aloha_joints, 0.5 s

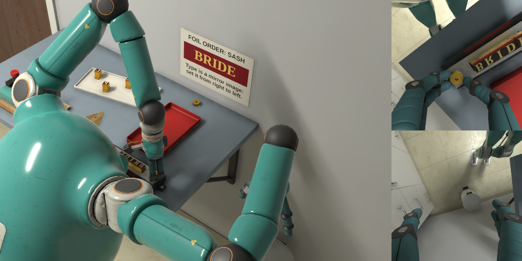R joints 101 113 -59 119 116 -100 -55, 351 -396 220, 0 0 -100, 0 100 0, 126, tips 0 -75 146, 12 74 147, -12 74 147. L joints 160 26 -124 129 -54 31 165, 281 -3 56, -1 0 -100, 36 93 0, 22, tips 0 20 146, 12 -19 147, -12 -18 147. Torso joints 430. Base. Camera -277 -888 1207, 46 57 -68, 79 -61 3
[2.801, 0.451, -2.165, 2.244, -0.951, 0.546, 2.876, 0.17, 0.000, 0.020, 0.146, 0.012, -0.019, 0.147, -0.012, -0.018, 0.147, 1.756, 1.968, -1.036, 2.078, 2.024, -1.745, -0.960, 1.00, 0.000, -0.075, 0.146, 0.012, 0.074, 0.147, -0.012, 0.074, 0.147, 0.430, 0.000, 0.000, 0.000]

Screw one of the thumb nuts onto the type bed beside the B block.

[2.856, 0.385, -2.234, 2.238, -0.823, 0.461, 3.013, 0.01, 0.000, 0.012, 0.144, 0.012, -0.013, 0.146, -0.012, -0.011, 0.145, 1.754, 1.965, -1.037, 2.077, 2.022, -1.743, -0.960, 1.00, 0.000, -0.075, 0.146, 0.012, 0.074, 0.147, -0.012, 0.074, 0.147, 0.430, 0.000, 0.000, 0.000]
